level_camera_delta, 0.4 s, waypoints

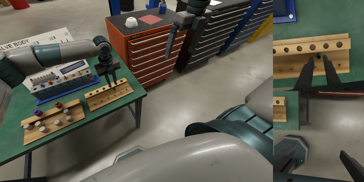R 210 291 446, 0 100 0, 92 0 39, 128. L -155 507 432, 0 100 0, 84 0 55, 27. Base. Camera 579, 0 80 59, 100 0 0

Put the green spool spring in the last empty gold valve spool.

R500500500 L501534499500501500500 B500500500
